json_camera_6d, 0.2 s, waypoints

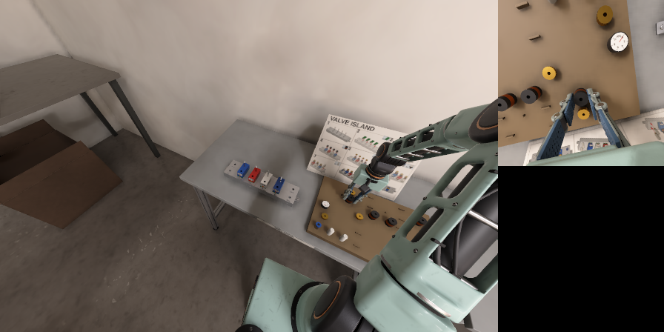R 461 141 749, 0 64 77, -88 -37 31, 29. Base. Head 24 50. Camera 695, 0 -64 -77
{"arm": {"position": [0.461, 0.141, 0.749], "rotation": [-0.483, 0.672, -0.562, -0.876, -0.370, 0.311], "gripper": 0.029}, "base": [0.000, 0.000, 0.000], "head": [0.413, 0.874]}

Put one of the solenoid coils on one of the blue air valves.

{"arm": {"position": [0.461, 0.130, 0.735], "rotation": [-0.483, 0.672, -0.562, -0.876, -0.370, 0.311], "gripper": 0.020}, "base": [0.000, 0.000, 0.000], "head": [0.414, 0.874]}
